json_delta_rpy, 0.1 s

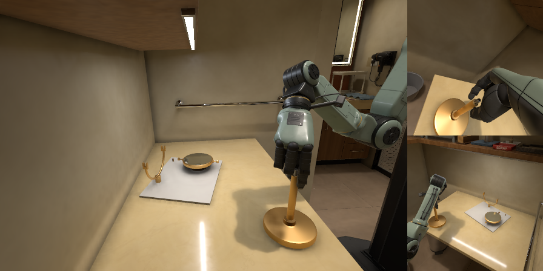R 594 118 160, 2 2 -100, 60 80 3, 6, tips 9 37 149, 32 72 152, 8 53 84, -13 49 75. Base. Camera 886 499 426, -17 -93 -33, -98 19 -4

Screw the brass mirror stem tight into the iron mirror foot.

{"arm": {"grip": 0.00, "thumb": {"thumb_x": 2.6, "thumb_y": 3.2, "thumb_z": 0.1}, "index": {"index_x": -2.1, "index_y": -2.1, "index_z": -0.8}}}
